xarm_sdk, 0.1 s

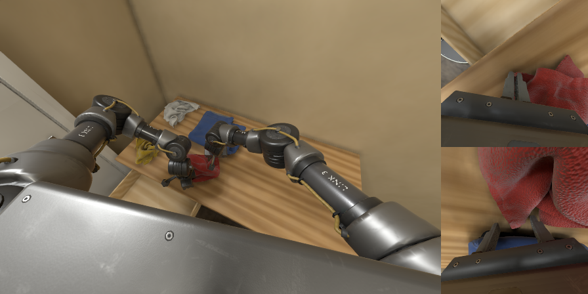R 525 124 820, 30 7 -95, -22 98 0, 64. L 351 229 815, 7 4 -100, 86 51 8, 4. Base. Head 12 56. Camera 119 15 1535, 55 12 -83, 21 -98 0
right.set_servo_cartesian([524.8, 123.9, 820.1, -179.9, 18.0, -167.3])
right.set_gripper_position(495)
left.set_servo_cartesian([350.7, 228.8, 815.0, 175.4, 0.0, 120.6])
left.set_gripper_position(33)
base.move(0.0, 0.0, 0.0)
head.move(12.0, 56.1)

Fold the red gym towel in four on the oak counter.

right.set_servo_cartesian([524.7, 124.1, 817.7, -179.9, 18.0, -167.3])
left.set_servo_cartesian([350.8, 228.8, 813.9, 175.5, 0.0, 120.6])
left.set_gripper_position(0)
base.move(0.1, 0.0, 0.0)
head.move(12.1, 55.9)
